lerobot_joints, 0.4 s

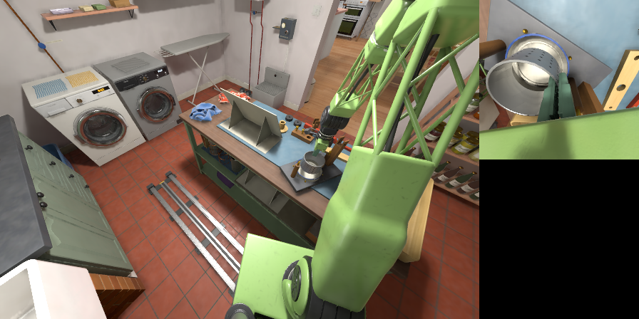R joints 4 33 130 -1 17 -83, 651 -37 117, 0 0 -100, 99 -16 0, 3. Torso joints 671. Base. Camera 14 213 766, 61 15 -78, 24 -97 0
{"j1.pos": 3.5, "j2.pos": 32.9, "j3.pos": 130.1, "j4.pos": -0.6, "j5.pos": 17.0, "j6.pos": -83.4, "grip.pos": 3, "t1.pos": 670.6, "forward.pos": 0.0, "left.pos": 0.0, "turn_left.pos": 0.0}

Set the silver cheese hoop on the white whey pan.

{"j1.pos": 3.4, "j2.pos": 35.0, "j3.pos": 130.6, "j4.pos": -0.7, "j5.pos": 14.5, "j6.pos": -83.2, "grip.pos": 0, "t1.pos": 670.7, "forward.pos": 0.1, "left.pos": 0.1, "turn_left.pos": 0.0}
